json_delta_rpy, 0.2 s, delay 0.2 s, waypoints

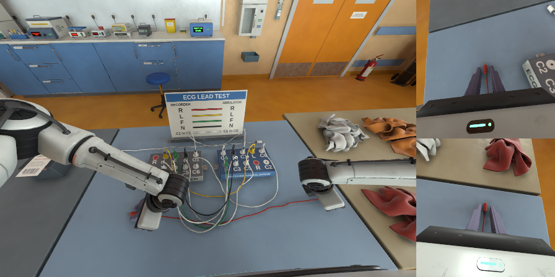R 317 -457 17, 0 -64 -77, -100 1 0, 24. L 316 227 17, 7 64 -77, 99 -12 0, 24. Base. Head -4 46. Camera 150 -6 535, 70 -5 -72, -7 -100 0

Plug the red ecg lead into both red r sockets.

{"right": {"position": {"x": 0.0, "y": 0.1, "z": -1.5}, "rotation": {"roll": 0.2, "pitch": -0.2, "yaw": 0.3}, "grip": 0.00}, "left": {"position": {"x": -0.5, "y": 0.6, "z": -1.3}, "rotation": {"roll": -0.1, "pitch": 0.1, "yaw": 0.3}, "grip": 0.01}, "base": {"forward": -0.7, "left": 0.0, "turn_left": 0.0}}
